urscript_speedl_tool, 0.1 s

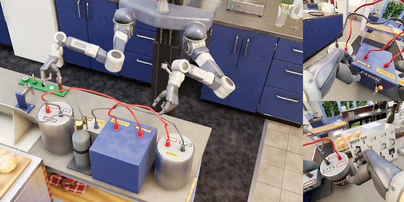R -459 1205 1449, 34 72 -61, -87 0 -49, 34, tips 15 13 124, 15 80 125, 7 43 74, -10 41 65, -22 39 59. L 68 1198 1268, -66 71 -24, -34 0 94, 34, tips 15 -13 124, 15 -80 125, 6 -44 74, -10 -40 65, -22 -40 58. Base. Camera 1488, 2 67 74, 100 -3 0

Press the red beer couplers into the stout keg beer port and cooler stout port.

speedl(in_tool([-0.098, -0.139, -0.131, 0.00, 0.00, 0.00]), a=5) # right
rq_move(166) # right
set_thumb([0.000, 0.000, 0.000]) # right
set_index([0.000, 0.000, 0.000]) # right
set_middle([0.000, 0.000, 0.000]) # right
set_ring([0.000, 0.000, 0.000]) # right
set_little([0.000, 0.000, 0.000]) # right
speedl(in_tool([-0.098, 0.118, -0.129, 0.00, 0.00, 0.00]), a=5) # left
rq_move(166) # left
set_thumb([0.000, 0.000, 0.000]) # left
set_index([0.000, 0.000, 0.000]) # left
set_middle([0.000, 0.000, 0.000]) # left
set_ring([0.000, 0.000, 0.000]) # left
set_little([0.000, 0.000, 0.000]) # left
set_base([0.000, 0.000, 0.00])
